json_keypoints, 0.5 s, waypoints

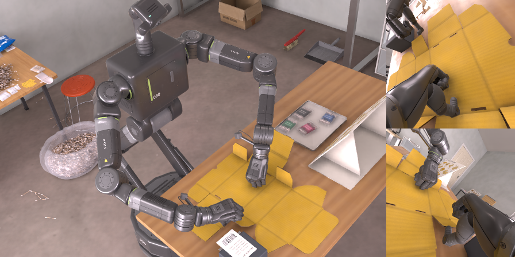R 592 -149 44, 22 48 -85, 34 78 52, 12, tips 14 16 107, 20 42 63, 6 43 74, -10 40 66, -21 39 60. L 508 53 -8, -6 26 -96, -26 93 27, 12, tips 17 -15 107, 21 -42 63, 7 -43 74, -10 -40 66, -21 -39 60. Base. Camera 1310 -857 1381, -59 46 -66, 69 71 -11
{"right": {"points": [565.9, -206.3, 146.7, 586.4, -161.7, 36.1, 597.3, -136.6, 52.8], "thumb": [14.4, 15.6, 106.9], "index": [20.4, 41.9, 63.3], "middle": [5.9, 43.4, 74.4], "ring": [-9.9, 40.3, 66.0], "little": [-21.3, 38.9, 59.8]}, "left": {"points": [515.7, 22.3, 108.0, 504.2, 68.3, -3.4, 512.6, 38.7, -11.9], "thumb": [16.6, -15.4, 106.9], "index": [20.9, -42.2, 63.3], "middle": [6.6, -42.6, 73.8], "ring": [-9.9, -40.3, 65.7], "little": [-21.5, -39.4, 59.8]}, "base": [0.0, 0.0, 0.000]}

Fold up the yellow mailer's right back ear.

{"right": {"points": [566.4, -184.5, 162.1, 586.6, -137.7, 52.4, 596.8, -114.0, 68.6], "thumb": [16.7, 17.2, 106.3], "index": [21.1, 41.9, 63.7], "middle": [5.8, 43.5, 73.8], "ring": [-10.2, 40.0, 66.7], "little": [-20.7, 38.8, 59.2]}, "left": {"points": [514.1, 24.1, 95.1, 501.8, 68.6, -16.7, 509.6, 40.1, -24.7], "thumb": [16.3, -17.2, 106.6], "index": [21.0, -41.5, 63.9], "middle": [6.4, -43.2, 74.6], "ring": [-10.5, -40.4, 65.9], "little": [-20.5, -39.3, 59.3]}}
